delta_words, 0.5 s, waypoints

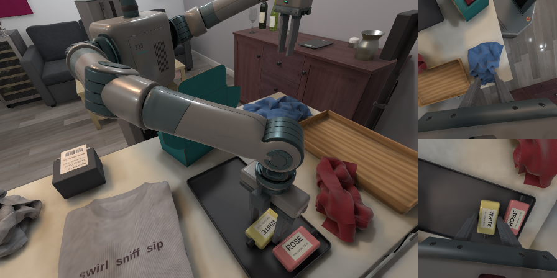R 99 483 258, 0 100 0, 64 0 -77, 57. L 262 244 795, 0 100 0, -33 0 94, 40. Base. Camera 504, -5 62 78, 100 7 0

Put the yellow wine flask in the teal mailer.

R right 1 up 4 near 2 tipaway 0 close 12 L right 0 B500500500
